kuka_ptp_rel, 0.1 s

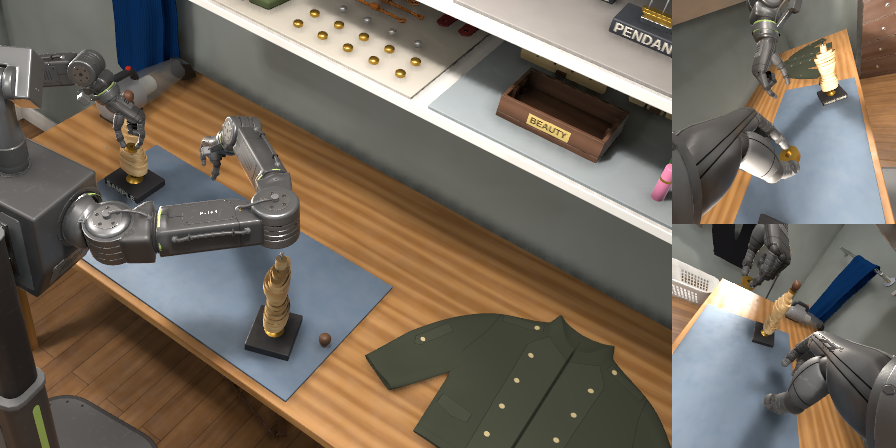R joints 100 58 -101 110 108 -50 -10, 485 -144 318, -12 7 -99, 53 85 0, 28, tips 12 11 104, 12 67 105, 5 36 63, -8 34 56, -18 33 50. L joints 75 45 -68 116 93 -66 13, 432 44 337, -23 -13 -97, -50 87 0, 10, tips 13 -23 104, 12 -56 105, 6 -37 56, -8 -35 50, -18 -34 45. Torso joints 802. Base. Camera -728 -980 1596, 67 27 -70, 47 -87 11

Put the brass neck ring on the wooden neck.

R: PTP_REL {A1 -0.12, A2 0.33, A3 0.06, A4 -0.05, A5 0.24, A6 -0.02, A7 -0.47}
L: PTP_REL {A1 0.15, A2 -0.40, A3 -0.13, A4 -0.09, A5 -0.24, A6 -0.09, A7 0.35}
L: GRIP(0.0)
SET_base({forward 0.1, left -5.0, turn_left -0.40})
